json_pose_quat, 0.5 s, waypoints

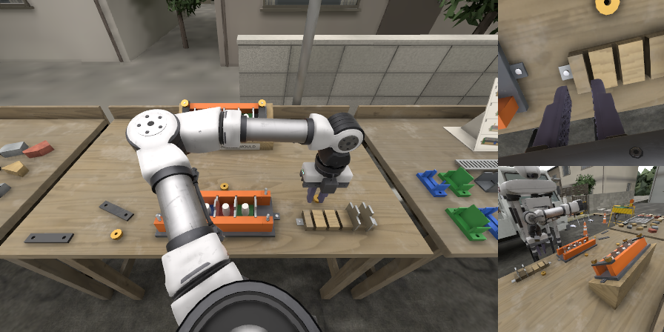R 581 -189 112, 0 1 -100, 0 -100 -1, 22. Base. Head 0 45. Camera 251 0 571, 71 0 -71, 0 -100 0
{"arm": {"position": [0.581, -0.189, 0.112], "rotation": [0.003, -1.000, 0.001, 0.002], "gripper": 0.022}, "base": [0.000, 0.000, 0.000], "head": [0.000, 0.786]}

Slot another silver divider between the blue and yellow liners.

{"arm": {"position": [0.576, -0.319, 0.110], "rotation": [0.001, -1.000, 0.001, 0.001]}}
